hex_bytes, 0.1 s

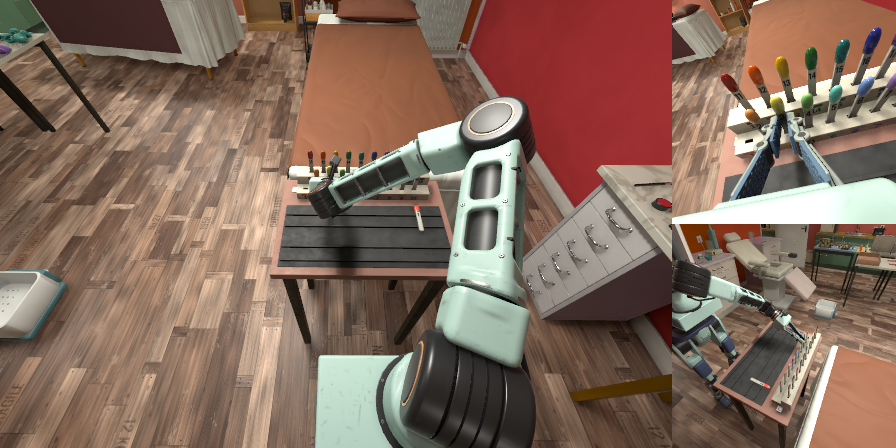R -21 631 657, 1 57 82, 100 0 -1, 13. Base. Camera 713, 0 80 61, 100 0 0

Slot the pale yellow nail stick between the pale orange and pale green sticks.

7E07FD818800800800F0F800800800
